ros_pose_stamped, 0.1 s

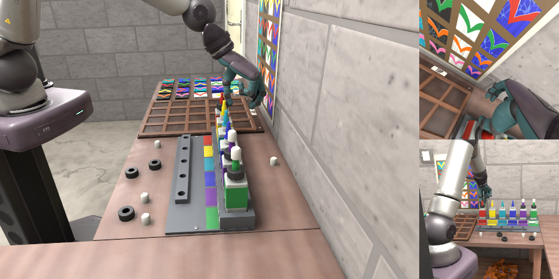R 624 173 104, -8 -2 -100, 95 29 -8, 41, tips 17 20 124, 24 76 125, 7 76 125, -10 41 67, -21 39 60. Base. Camera 797 -510 370, -32 82 -47, 94 34 -4
pose: {position: {x: 0.6236, y: 0.1729, z: 0.1041}, orientation: {x: -0.594, y: -0.804, z: 0.032, w: 0.027}}
gripper: {position: 0.0414}
thumb: {thumb_x: 0.0169, thumb_y: 0.0196, thumb_z: 0.1240}
index: {index_x: 0.0235, index_y: 0.0760, index_z: 0.1250}
middle: {middle_x: 0.0065, middle_y: 0.0761, middle_z: 0.1252}
ring: {ring_x: -0.0098, ring_y: 0.0407, ring_z: 0.0665}
little: {little_x: -0.0210, little_y: 0.0394, little_z: 0.0596}
base: {forward: 0.0000, left: 0.0000, turn_left: 0.000}

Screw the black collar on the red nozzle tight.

pose: {position: {x: 0.6288, y: 0.1560, z: 0.1043}, orientation: {x: -0.593, y: -0.804, z: 0.032, w: 0.025}}
gripper: {position: 0.0406}
thumb: {thumb_x: 0.0142, thumb_y: 0.0211, thumb_z: 0.1237}
index: {index_x: 0.0235, index_y: 0.0756, index_z: 0.1250}
middle: {middle_x: 0.0065, middle_y: 0.0756, middle_z: 0.1249}
little: {little_x: -0.0212, little_y: 0.0395, little_z: 0.0594}
base: {forward: 0.0000, left: -0.0001, turn_left: 0.000}
